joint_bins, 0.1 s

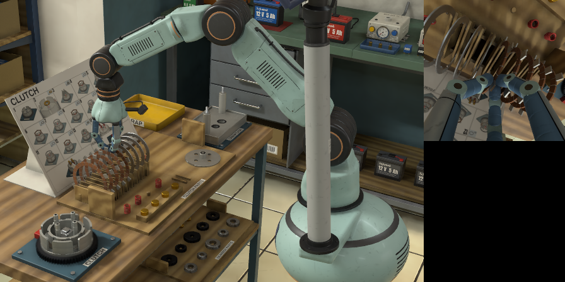R joints -11 35 80 -2 59 -78, 560 111 140, 0 0 -100, 0 100 0, 4, tips 0 -10 147, 7 5 147, -8 6 146. Torso joints 293. Base. Camera -481 1501 1049, 41 -79 -46, -88 -48 3

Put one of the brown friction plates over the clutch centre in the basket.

128 128 128 128 128 128 0 128 130 127 125 126 126 132 126 126 128 128 128 128
